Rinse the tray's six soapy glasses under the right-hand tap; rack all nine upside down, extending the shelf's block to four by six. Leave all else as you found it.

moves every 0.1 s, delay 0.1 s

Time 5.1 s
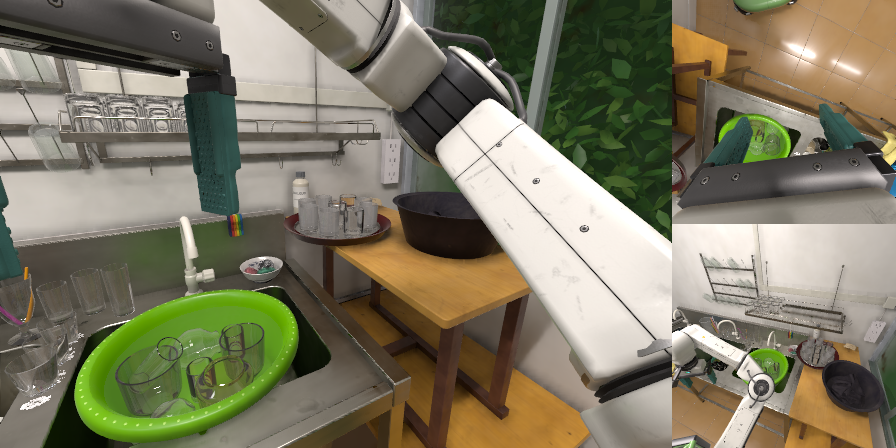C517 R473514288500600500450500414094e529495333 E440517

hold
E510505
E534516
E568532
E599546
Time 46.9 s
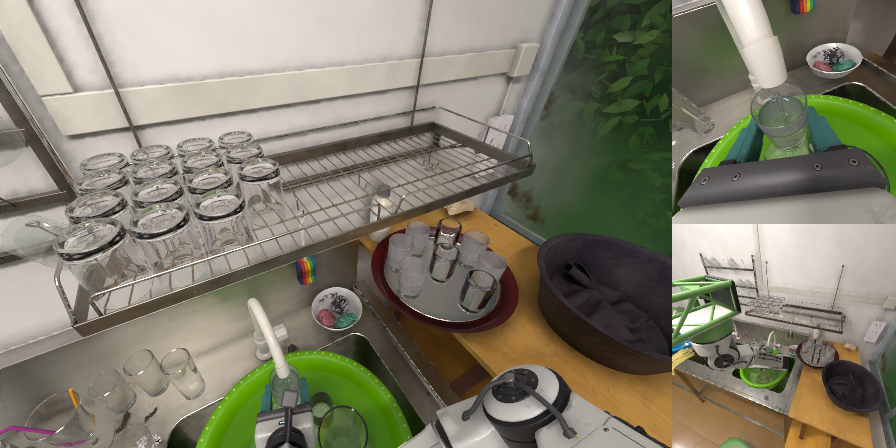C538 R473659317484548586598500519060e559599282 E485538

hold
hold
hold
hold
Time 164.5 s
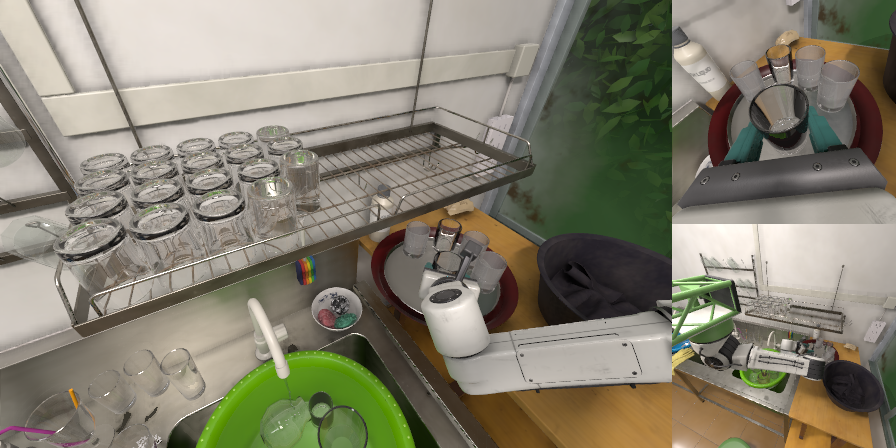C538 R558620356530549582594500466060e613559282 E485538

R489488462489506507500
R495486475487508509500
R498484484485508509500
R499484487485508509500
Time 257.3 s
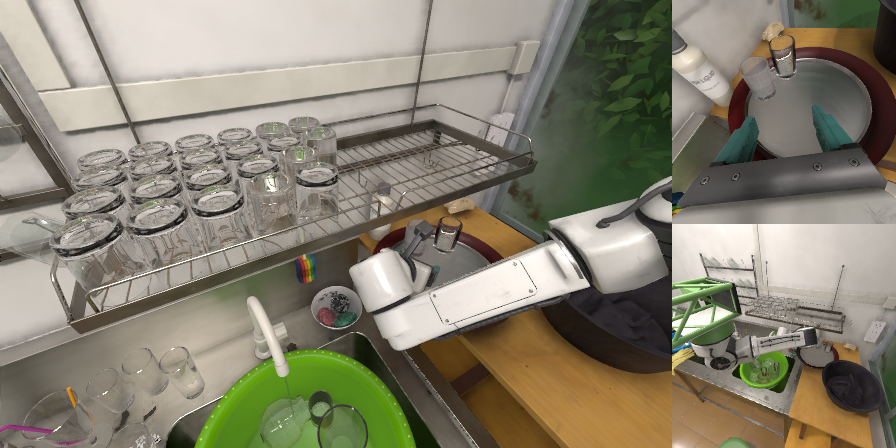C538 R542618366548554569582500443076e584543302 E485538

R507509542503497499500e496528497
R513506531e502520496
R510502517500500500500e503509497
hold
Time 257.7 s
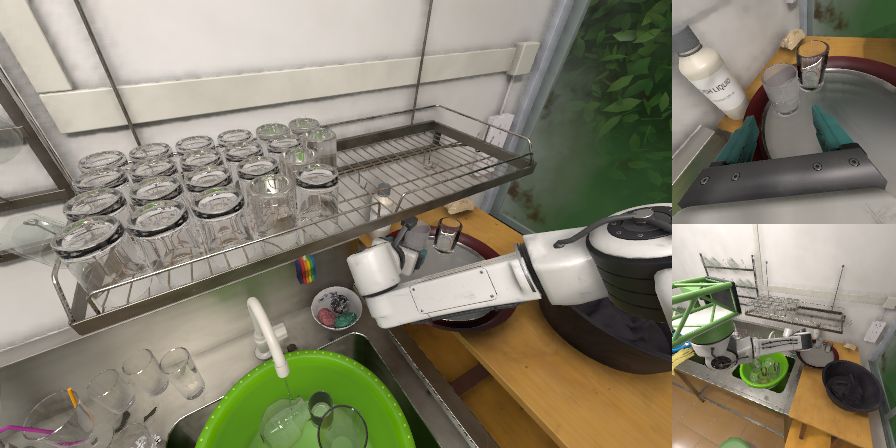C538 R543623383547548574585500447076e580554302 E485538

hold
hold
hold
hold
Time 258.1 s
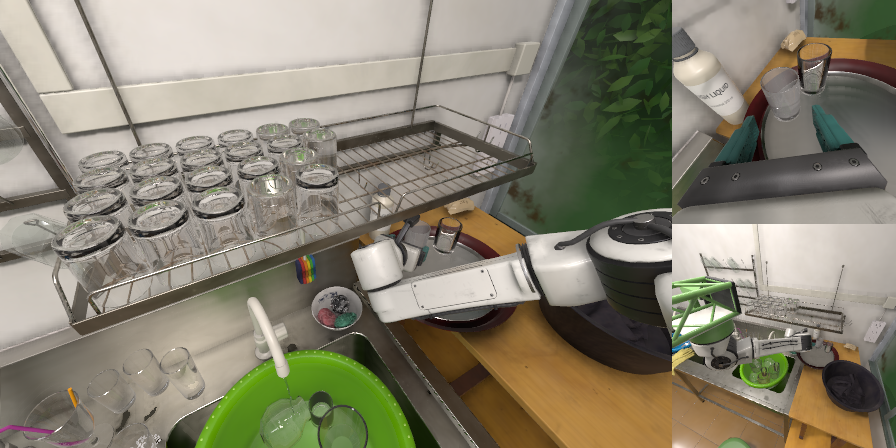C538 R544623384547549574585499447076e581555301 E485538

R507502509
R513504519
R516507523e499511498
R514509521e499517496
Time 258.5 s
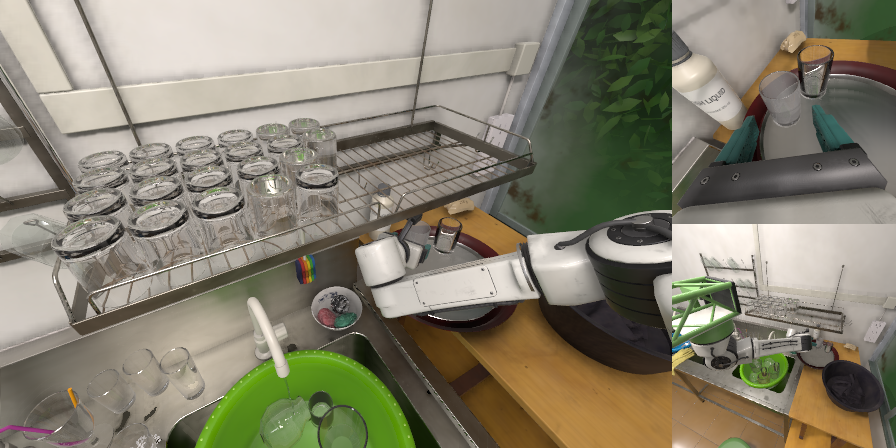C538 R547624388547549574584499446076e580555301 E485538

R512509517e499514496
R509508514
R507507512
R506507510
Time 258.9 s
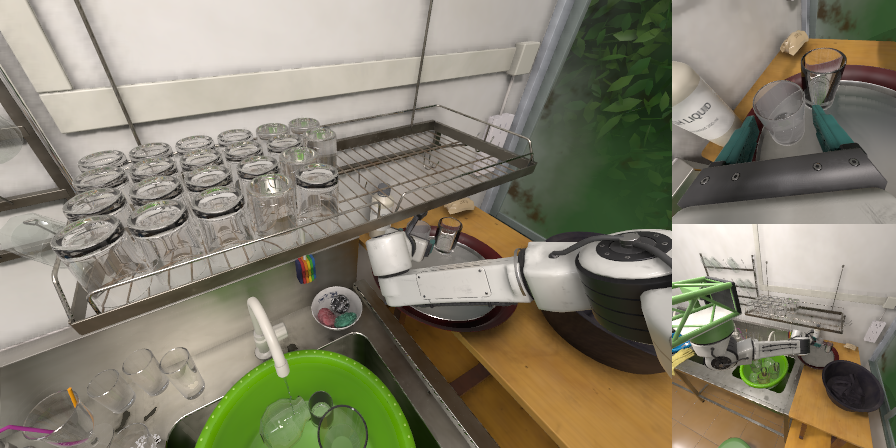C538 R552627396547549574584499446076e579561300 E485538

R504504506
hold
hold
R500499500500500500460
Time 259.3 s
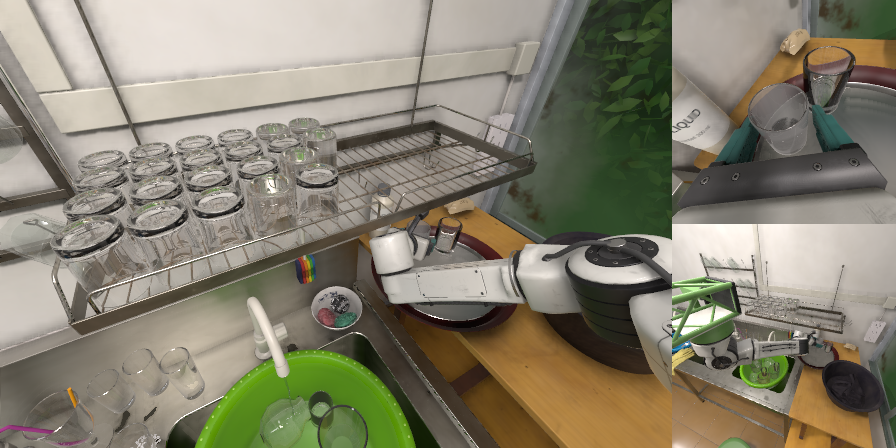C538 R554630399547549574584499447076e578562300 E485538

R500499500500500500460
R500499500500500500460
hold
R500500500500500500460
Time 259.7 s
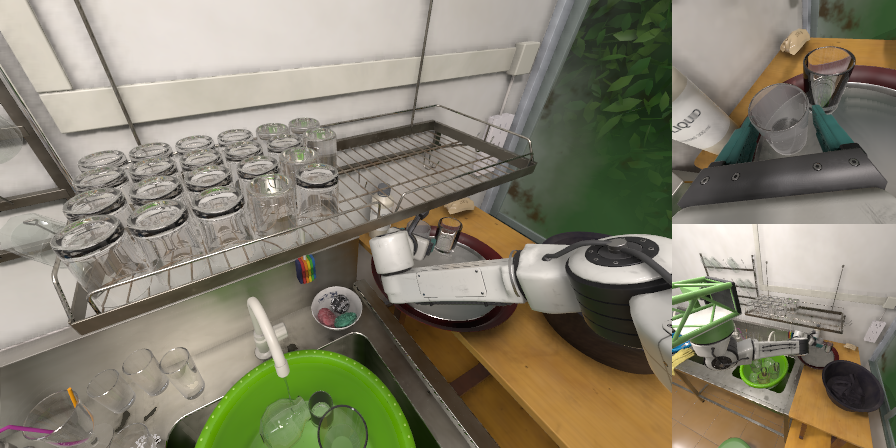C538 R554629399547549574585499447072e578562300 E485538

R500500500500500500460
R500500499500500500490
R500500499500500500490
R500500500500500500490
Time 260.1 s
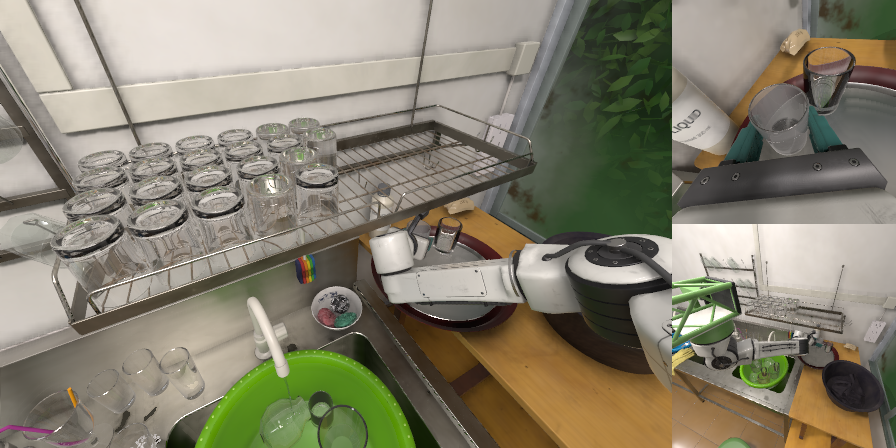C538 R554629399547549574584499447060e578562300 E485538

hold
hold
hold
hold
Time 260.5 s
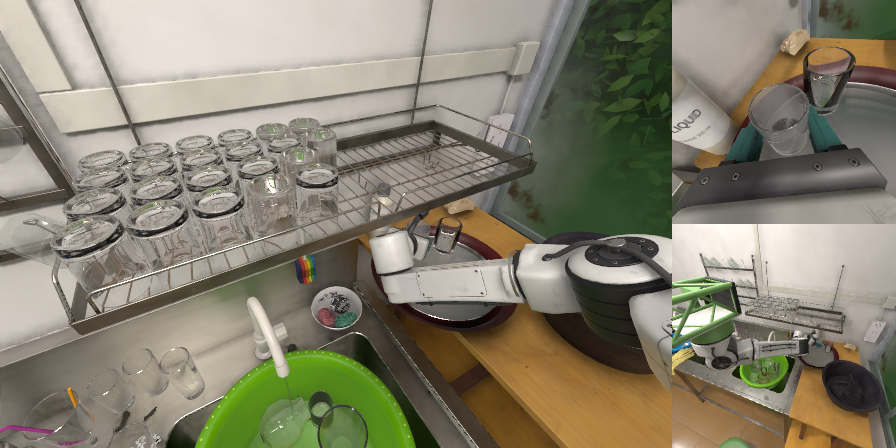C538 R554629399547549574584499446060e578562300 E485538

hold
R497486496
R493473490
R486472477501500500500
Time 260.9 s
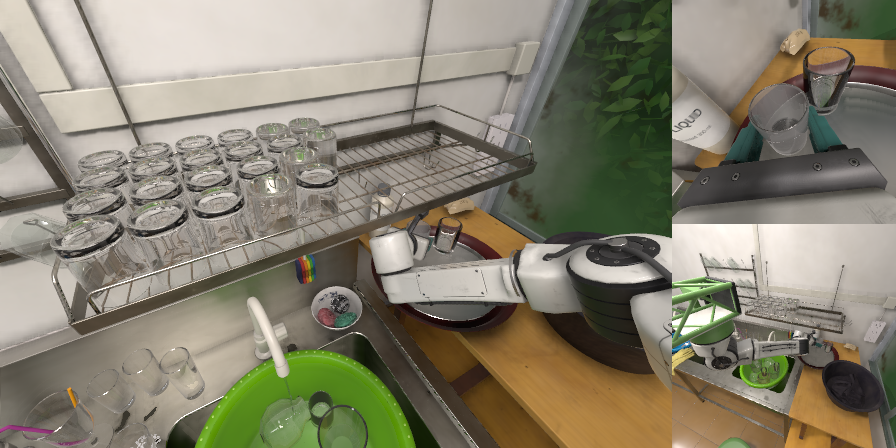C538 R553628398547549574585499447060e579561300 E485538

R478482464
R472490456e505494500
R471494454
R472497452500500500500
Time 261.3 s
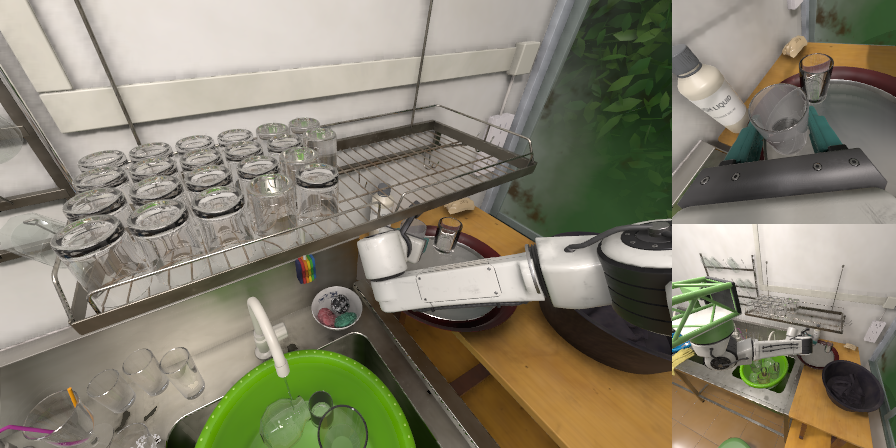C538 R545619385546548574585500447060e583556300 E485538

R473497452500499500500
R478498450500496500500
R484499448500492500500
R491500446500488500500e518499493
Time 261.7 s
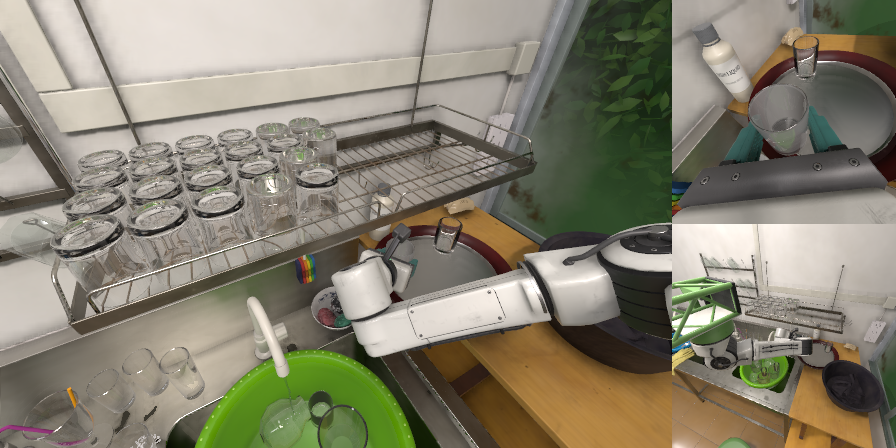C538 R534618365544549576586500450060e584558299 E485538

R495501446500485500500
R494505447500484500500
R490510448500483500500
R482517452500483499500
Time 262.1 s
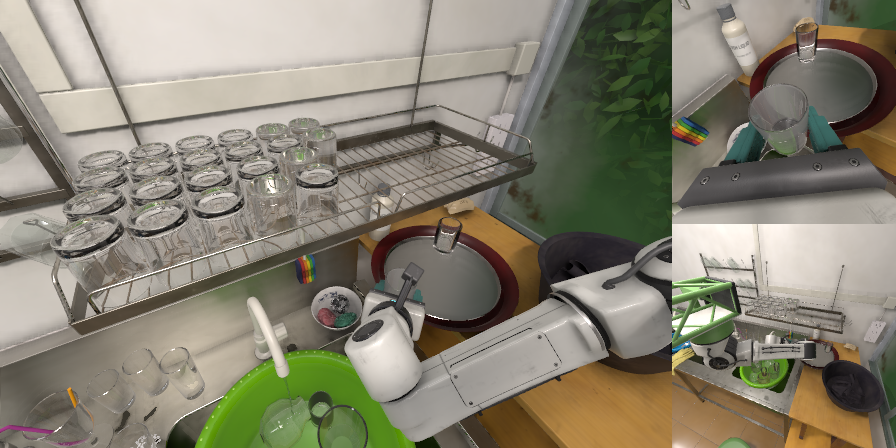C538 R531619342528549583595500468060e592558296 E485538

R475524458500484499500e492523496
R468530465500487500500e490543489
R464534472500488500500e490556480
R462535476500489500500e489558475
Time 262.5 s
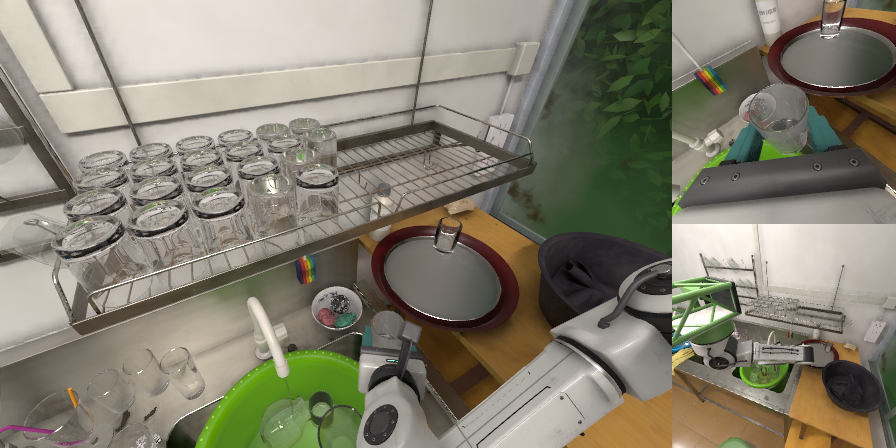C538 R521628325509548587599500490060e591568293 E485538

R462535478500490500500e488555471
R461535478500490501500e483545475
R460534479500490501500e475531486
R458533484500490500500e468521495
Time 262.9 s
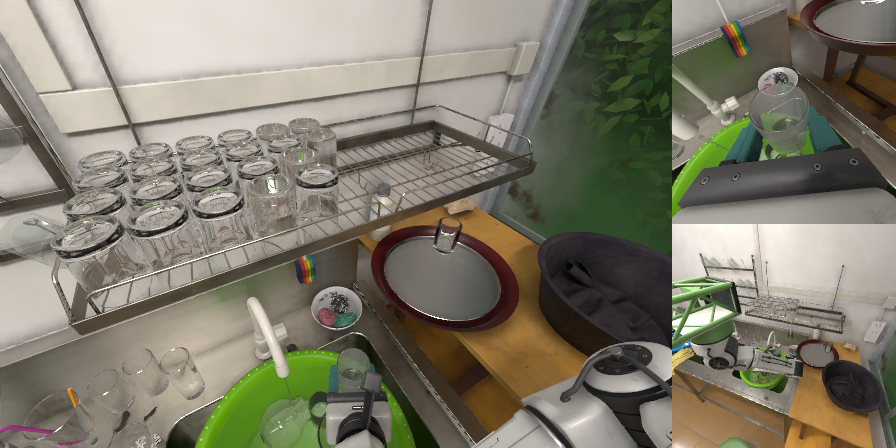C538 R505643315496549587600500505060e585590283 E485538

R455531491500491500500
R453524503500494500500
R454517512500496500500
R461510517
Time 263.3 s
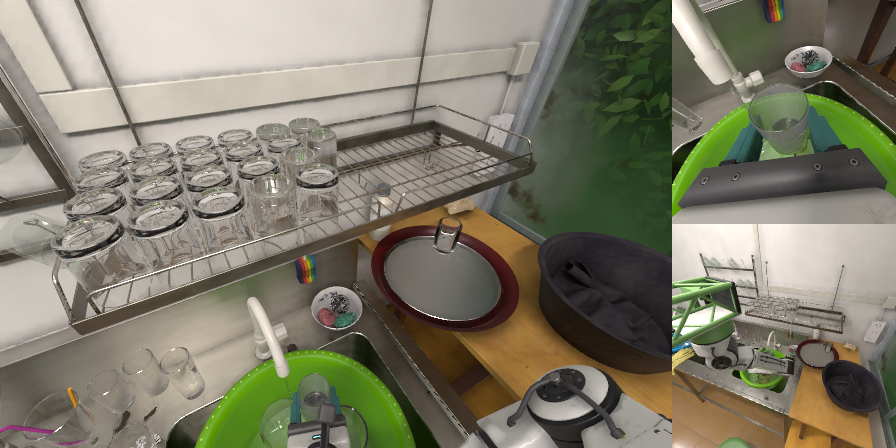C538 R486656312486548586599500516060e570598281 E485538

R472505517
R485501511
R495499505
hold
